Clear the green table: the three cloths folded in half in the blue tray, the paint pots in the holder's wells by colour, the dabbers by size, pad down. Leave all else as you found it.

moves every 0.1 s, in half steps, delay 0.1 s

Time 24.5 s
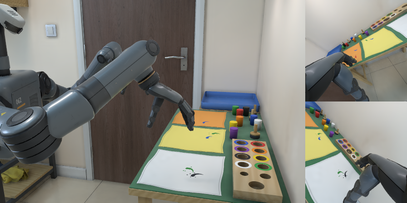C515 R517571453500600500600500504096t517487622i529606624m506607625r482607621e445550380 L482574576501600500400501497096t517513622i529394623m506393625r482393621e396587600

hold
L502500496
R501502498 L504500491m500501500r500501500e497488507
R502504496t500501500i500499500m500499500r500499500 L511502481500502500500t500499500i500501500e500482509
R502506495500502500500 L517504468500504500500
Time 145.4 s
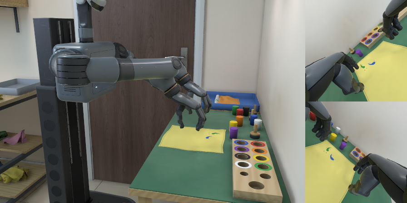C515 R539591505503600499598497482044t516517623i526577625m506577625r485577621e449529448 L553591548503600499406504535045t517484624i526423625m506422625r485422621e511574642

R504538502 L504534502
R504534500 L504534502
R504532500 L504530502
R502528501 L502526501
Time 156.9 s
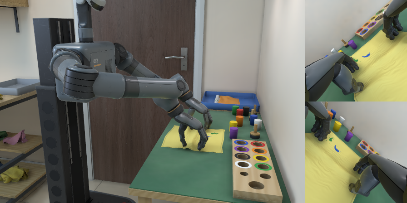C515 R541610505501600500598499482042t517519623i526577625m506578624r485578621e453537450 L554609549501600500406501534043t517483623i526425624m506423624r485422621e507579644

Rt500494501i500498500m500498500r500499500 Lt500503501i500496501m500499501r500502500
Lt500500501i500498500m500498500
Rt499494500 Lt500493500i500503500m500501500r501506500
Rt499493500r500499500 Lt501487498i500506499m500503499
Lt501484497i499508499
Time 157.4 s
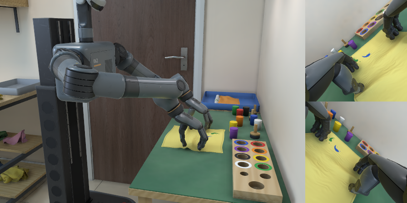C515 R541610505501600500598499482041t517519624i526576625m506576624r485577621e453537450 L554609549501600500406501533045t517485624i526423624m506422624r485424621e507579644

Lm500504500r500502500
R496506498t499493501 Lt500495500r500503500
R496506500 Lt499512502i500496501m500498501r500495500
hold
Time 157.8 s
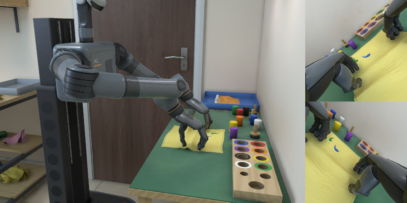C515 R541610505501600500598499482042t517518623i526576625m506576624r485577621e453537450 L554609548501600499406501533027t518470621i526427624m506426624r485429621e507579644

Li500495501m500497501
R498508499t499493500 Lt500506501i500495501
Lt500505501
Li500495500
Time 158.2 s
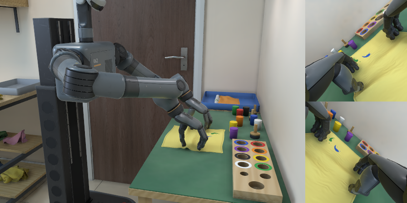C515 R541610505501600500598499482043t517517624i526576625m506576624r485576621e453537450 L554609549501600499406501533040t517481624i526426625m506424625r485423621e507579644

Rt500494500 L502502501500500500500t500504500m500498500
Rt500499500i500498500m500498500r500498500 L499496502t500505500i500495500
R496506500498500499500t500504500i500497500m500499500r501494500 L499492502i500499500
Rt501515498i499492499m500497500 L500490500501500498500m500498500r500498500
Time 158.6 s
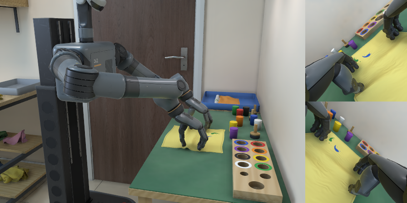C515 R541610505501600500598499482042t517517623i526575625m506575624r485575621e453537450 L554608549501600499406501533047t517485624i527421625m506422625r485423621e507579644

R498506499t502526494i499486497m500493499r500495500 L501490498t500500499m500499500
Rt503529492i499485496m500491498r500497500 L501494498t500499500
R503504499501500498500t500495501i500503501m500499500r500501500 L502498501498500499500
Rt499490504i500504502m500500501r500498500
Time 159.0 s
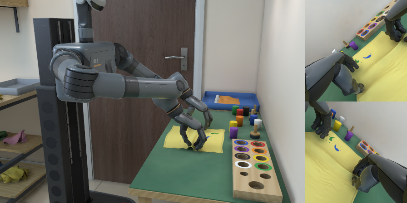C515 R541610505501600500598499482006t519542618i525561622m506569623r485569621e453537450 L554606549502600500406502534048t517485623i526421625m506421625r485421621e508578644

R497502501499500497500t499495503i500501501m500499501r501494500
Rt500508498i500495499m500497500
Rt501511497i499493498m500496499r500495500
R501504498t501511497i500494499m500496499r500497500
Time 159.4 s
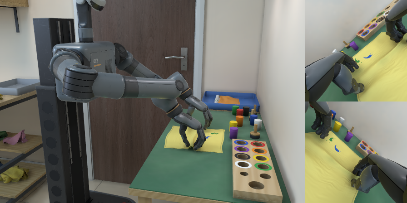C515 R541610505503600499598497482013t517535621i525562623m506568624r486564621e452538450 L554606549502600499406502533047t517485624i526421625m506421625r485421621e507578644

hold
Rt501506498i500496499m500496499r500498500
Rt501511496i499492498m500494499r500498500
R498500499501500498500t502514494i499490497m500493499r500497500
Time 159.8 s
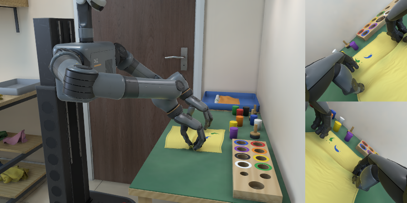C515 R541610505503600499598497482003t518542620i525559623m506565623r486562621e452538450 L554606549502600499406502533047t517485624i526421625m506421625r485421621e507578644

R498500499t503523488i499484494m500491498
Rt504525486i498482492m500492497r500497500 L499500497
Rt504525486i498481492r500497500
Rt504525486i498480492m500493498r500497500 L500500500
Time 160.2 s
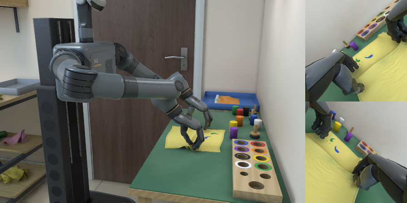C515 R541610505504600500598496482000t517546619i525558623m506558622r486559621e452538450 L554606549502600499406502533047t517485624i526421625m506421625r485421621e507578644

hold
Rt505526485i498478491m500492497r500498500
Rm500491496r500498500
Rt505527484i498478490r500498500
Ri498477490r500498500
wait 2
Rt506528483i498477489m500490496r500499500 L499504497
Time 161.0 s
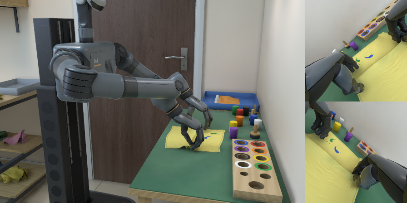C515 R541610505504600500598496482000t517546620i524557624m506557623r487553621e452537449 L554606549502600499406502533047t517485624i526421625m506421625r485421621e507578644

L500506496
L500508496
Rt506529483 L500510496
L499508497
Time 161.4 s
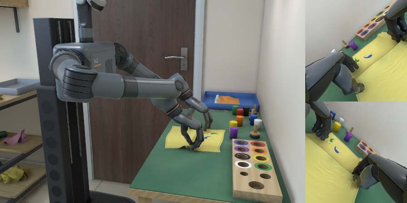C515 R541610505504600500598496482000t517546620i524556624m506556623r487553621e452537449 L554608548502600499406502533047t517485624i526421625m506421625r485421621e507579644

Rr500499500 L498506499
L500504500
Ri498476489 L500504500t500498500i500502500m500502500r500502500
Lt500494500i500504500r501506500
Lt501486498i499507499m500504499
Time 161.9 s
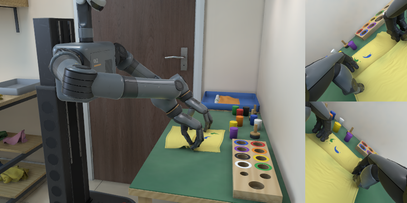C515 R541610505504600500598496482000t517546620i524557624m506557623r487552621e452537449 L554609548502600499406502534047t517485624i526421625m506422625r485422621e507579643

Rt506530482m500489495 Lt502475495i499512498m500507499r500505500
L502504501501500498500t503470492i499515497m500509498r500504500
Lt502480494m500508498r500505500
Ri498476488r500499500 Lt499515504i500495502m500500501r500500499
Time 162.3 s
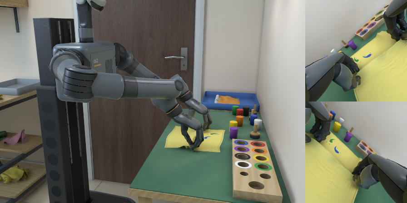C515 R541610505504600500598496482000t517546620i524556625m506556624r487552621e452537449 L554609548502600499406502534015t518463620i525434623m506429624r485428621e507579643

Lr500499500
Lt498517505i501493502m500499502r500499500
Lt499508502i500496501r500501500
L500502500498500499500t499503501i500501500m500502500r500503500
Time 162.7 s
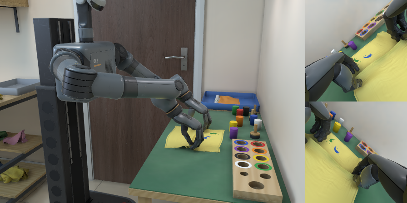C515 R541610505504600500598496482000t517546620i524556625m506556624r487551621e452537449 L554609548503600499406503534025t517472623i526431625m506430625r485429621e507579643

Lt500498500i500502500r501507500
Lt500493499i500505499m500501499
L497504501501500498500t501486496i499508498m500503499
L500504500t500500501i500502500m500502500r500501500
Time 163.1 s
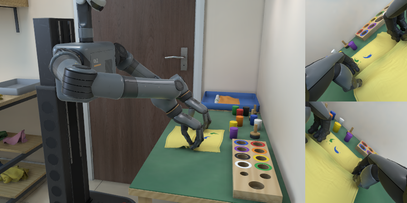C515 R541610505504600500598496482000t517546620i524556625m506556624r487551621e452537449 L554609548503600498406504534021t517470623i525434624m506432624r486436621e507579644

Lt500503501i500501501m500504501
Lt500505502i500498501m500499501r500502500
Lt501491497i500506498m500503499r500503500
Lt502478491i499514495m500507497r500503500
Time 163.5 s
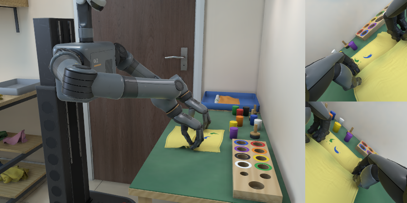C515 R541610505504600500598496482000t517546620i524556625m506556624r487551621e452537449 L554609548504600498406504533015t517466623i525436625m506434625r486437621e507579644

Lt504466483i498520492m500511496r500502500
L500500500t504473485i499516493m500509496
Li499517493r500502500
Lt505476487m500506498r500502500
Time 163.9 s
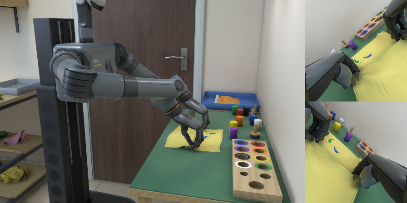C515 R541610505504600500598496482000t517546620i524556625m506556624r487551621e452537449 L554609548504600499406504534000t517453618i525442623m506441622r486440621e507579644

Lt505476486i498519492m500507498r500503500
Lt505475486m500508498
Li498521492m500509497r500502500
Lt505475485i498521491r500502500
Lt506474485r500502500
Lt506473484i498521490m500509496
Lr500501500
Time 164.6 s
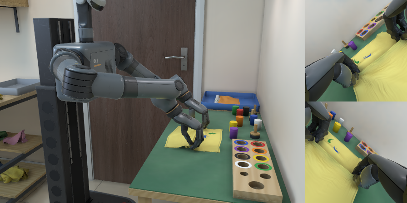C515 R541610505504600500598496482000t517546620i524556625m506556624r487551621e452537449 L554609548504600498406504534000t516453619i525442624m506442623r487444621e507579644

Li498522490m500510496
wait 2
L500500500t506472484r500501500
R500502500 L500498500
R498498499 L500496500
R498494499 L500492500t506472483i498523489m500511495r500501500
R500490500 L500488500
R500486500498500499500 L500486500
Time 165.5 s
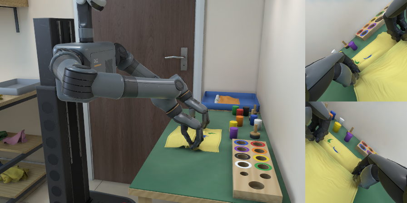C515 R541609505503600500598497482000t517546620i524556625m506556624r487551621e452537449 L554608548504600498406504534000t516452620i525441624m506442624r487446621e507579644

R500484500 L502486501499500497500
R500482500 L502482501
R500480500501500498500 L499480502
R500478500 L498478499
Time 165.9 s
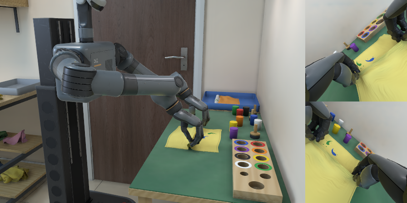C515 R541607505504600499598496482000t517546620i524556625m506556624r487551621e452536449 L554605548505600498406505534000t516452620i525441624m506442624r487447621e507578644

R500474500499500497500 L500476500501500498500
R500472500 L500472500
R500470500 L499470502e510486502
R500468500501500498500 L500468500498500499500
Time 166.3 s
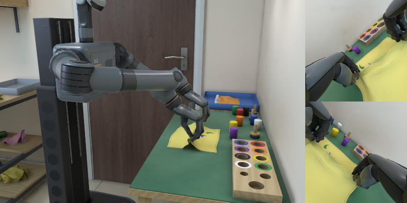C515 R541601505505600499598494482000t517546620i524556625m506556624r487551621e451533449 L554600548506600498406506534000t516452620i525441624m506442624r487447621e509577643

R500466500499500497500 L500466500499500497500
R498464499499500497500 L500464500499500497500
R498460499 L500460500
R500458500499500497500 L500458500499500497500
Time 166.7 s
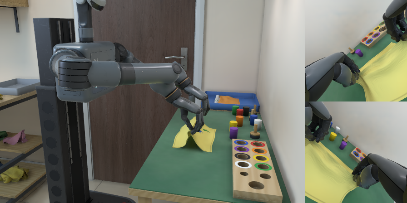C515 R541594505507600498598493482000t517546620i524556625m506556624r487551621e449530448 L554593548507600498406507534000t516452620i525441624m506442624r487447621e511575643

R500456500 L497456501
R497454501499500497500 L499454502499500497500
R498452499 L500452500
R500452500499500497500 L500452500499500497500
